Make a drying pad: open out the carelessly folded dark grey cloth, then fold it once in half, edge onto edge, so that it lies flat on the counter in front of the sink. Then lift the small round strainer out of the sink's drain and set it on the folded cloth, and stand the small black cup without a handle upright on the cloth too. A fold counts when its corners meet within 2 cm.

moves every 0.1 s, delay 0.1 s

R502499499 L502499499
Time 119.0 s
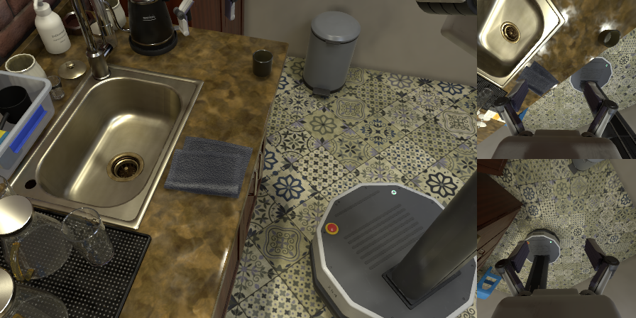C553 R607642579500600500586500551096e640539525 L483626436500600500586500551096e497525374

R501496499 L502496499
R501490499e499495501 L502489499e500489505
R501481499e499486501 L501480499e500480505
R502474500e499480501 L502474499e500475505
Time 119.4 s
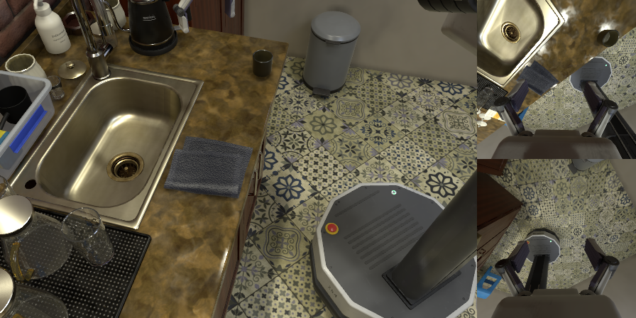C553 R607639579500600500586500551096e640538524 L483624436500600500586500551096e497523374

R502473499e500480501 L502473498e501475504
R502476499e499481501 L502475499e500476505
R502482499e498486502 L501482499e499478508
L501491499e499486508
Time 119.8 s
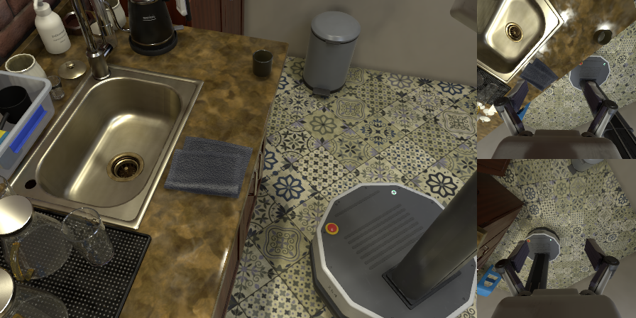C553 R607629579500600500586500551096e640528524 L483614436500600500586500551096e498514373

R501498500
hold
hold
hold
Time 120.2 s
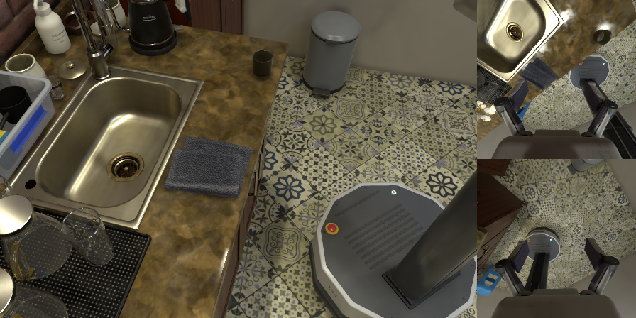C553 R607628579500600500586500551096e640526525 L483613436500600500586500551096e497511374

L503511491499494498492
L503525483497487495483
L501534477496483493500
L501535475495482493490
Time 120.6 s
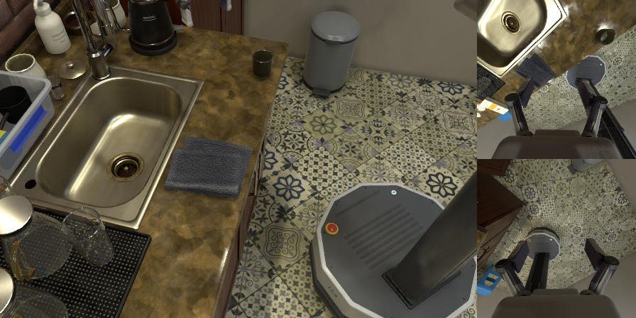C553 R607628579500600500586500551096e640526525 L483619432505600498580497560079e495515372

L502536474495481493500
L503535475495481493490
L502535475495481493500
L502534476495481493490
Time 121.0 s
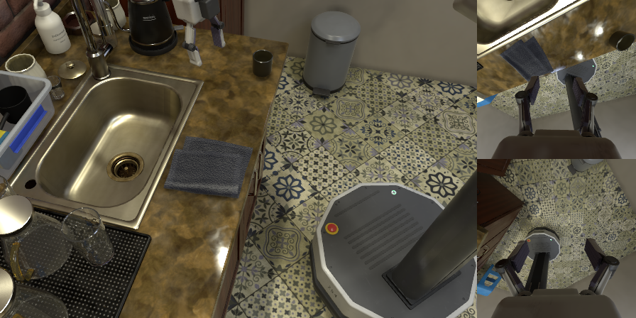C553 R607628579500600500586500551096e640526525 L483635422517598494561494579061e491528368

L502535476495481493500
L502536475495481493490
L502535475495482493500
L502535475495482493491
